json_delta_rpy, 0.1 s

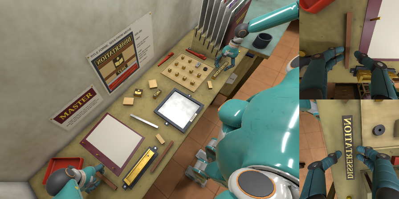R 319 -421 39, 1 21 -98, 100 -6 0, 36, tips 0 -27 145, 12 26 146, -12 26 146. L 447 514 58, 1 -11 -99, 14 -98 11, 24, tips 0 21 146, 12 -20 146, -12 -20 146. Base. Camera 214 351 740, 39 -35 -85, -76 -64 -8

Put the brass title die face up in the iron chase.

{"right": {"position": {"x": -0.1, "y": 0.2, "z": -3.2}, "grip": 0.29}, "left": {"grip": 0.20}}
